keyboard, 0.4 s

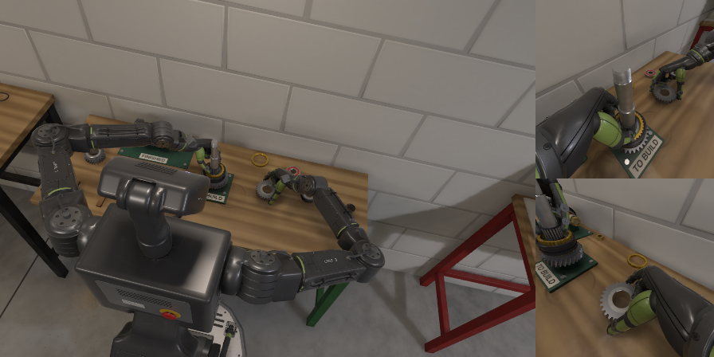R 130 1091 762, -51 86 -8, -20 -2 98, 59, tips 15 -6 125, 15 93 125, 6 44 74, -10 40 66, -22 39 60. L -69 1005 786, 42 86 -30, -59 1 -81, 19, tips 15 -23 124, 15 -68 125, 6 -44 65, -10 -42 57, -22 -41 52. Base. Camera 1895, 9 80 59, 99 -12 0

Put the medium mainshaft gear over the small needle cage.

R> x22 thumb 2 46 -2 index 3 -40 -6 middle 0 0 -5 ring 0 0 -5 little 1 1 -4 L> d1 f1 x15
